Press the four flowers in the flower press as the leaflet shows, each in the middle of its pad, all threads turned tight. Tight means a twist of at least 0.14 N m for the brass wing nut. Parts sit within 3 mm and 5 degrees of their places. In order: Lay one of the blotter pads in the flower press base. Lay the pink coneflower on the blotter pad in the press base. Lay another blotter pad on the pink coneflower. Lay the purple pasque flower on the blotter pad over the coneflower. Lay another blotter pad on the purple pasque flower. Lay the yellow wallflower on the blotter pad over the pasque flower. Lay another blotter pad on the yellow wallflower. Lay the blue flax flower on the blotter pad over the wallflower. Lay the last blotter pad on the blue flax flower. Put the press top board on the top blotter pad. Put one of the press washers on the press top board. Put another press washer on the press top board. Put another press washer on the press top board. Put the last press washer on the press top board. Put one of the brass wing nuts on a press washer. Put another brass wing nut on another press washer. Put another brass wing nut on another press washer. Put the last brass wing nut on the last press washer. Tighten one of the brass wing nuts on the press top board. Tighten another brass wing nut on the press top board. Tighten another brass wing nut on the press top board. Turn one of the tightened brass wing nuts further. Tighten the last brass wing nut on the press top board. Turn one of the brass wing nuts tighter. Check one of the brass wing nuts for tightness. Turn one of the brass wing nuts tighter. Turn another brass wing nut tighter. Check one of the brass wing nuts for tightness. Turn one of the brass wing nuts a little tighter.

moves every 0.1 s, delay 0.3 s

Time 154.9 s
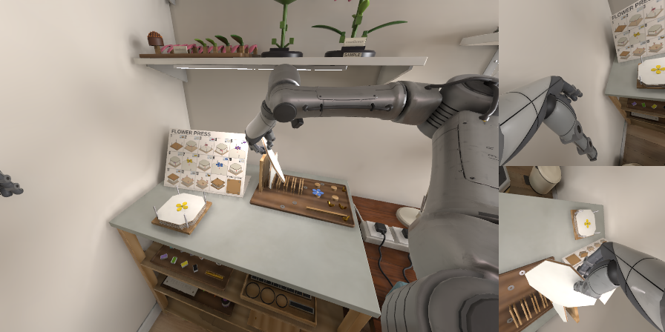C530 R513565386534574558411546495001t517542635i526559635m507559634r488547560e602520330 L372564312500600500545500411104t509510633i525388635m506387635r489387631e354522208 E473530

R449486477502487486500t501516494e438484516
R447489481502487487500t501516494m499494498e436486512
R446493485502487488500t501516494e435489508
R445498488502487489500t501516494
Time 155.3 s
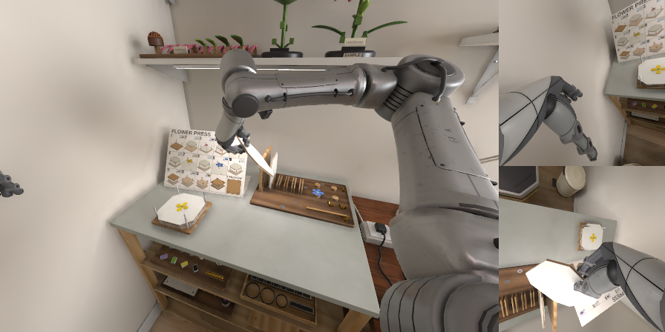C530 R494558375539563567426565482001t517542635i526559635m507559634r488547560e581513338 L372564312500600500545500411104t509510633i525388635m506387635r489387631e354522208 E473530

R445503491501486490500t501516494
R447510494501486491500t501516494
R449516496502486492500t501516494
R453524498502486493500t501516494e449513499
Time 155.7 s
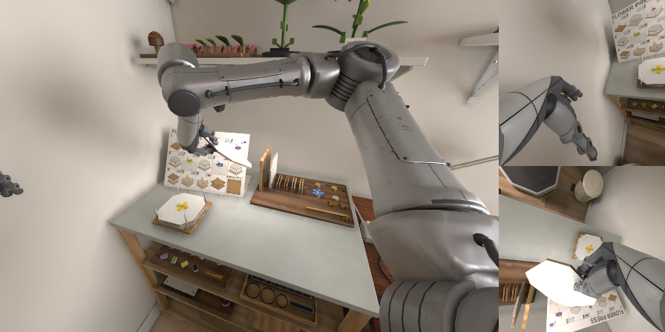C530 R470555369536555576443577471001t517542635i526559635m507559635r488547560e554508342 L373564312500600500545500411104t509510633i525388635m506387635r489387631e354522208 E473530

R457531499501486494500t501516494
R462538498501486495500t501516494
R467543498502486495500t501516494
R473546498502486496500t501516494
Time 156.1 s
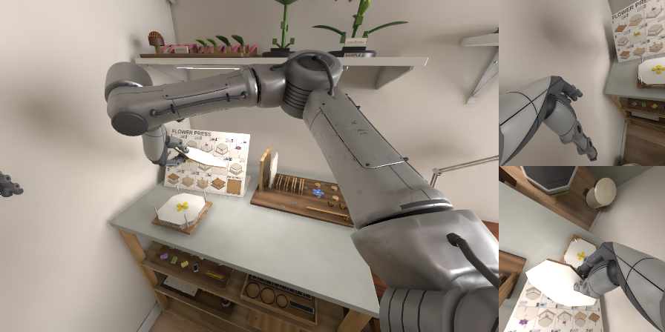C530 R448563368526550582460584462001t517542635i526559635m507559635r488547560e531511342 L373564312500600500545500411104t509510633i525388635m506387635r489387631e355522208 E473530

R478548497502486496500t501516494
R485544497502488497500t501516494e482524501
R490540497502490498500t501516494
R494532497501491498500t501516494
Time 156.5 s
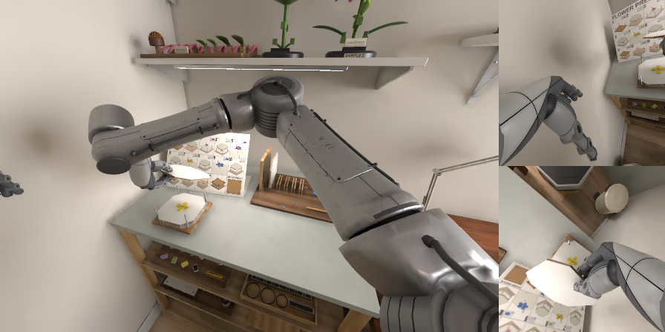C530 R433582368514547587475587457001t517542635i526559635m507559635r488547560e516521342 L373564312500600500545500411104t509510633i525388635m506387635r489387631e355522208 E473530

R497525497501493499500t501516494
R498516497501496499500t501516494
R500510498500498500500t500516494
R501503499500498500500t500516494
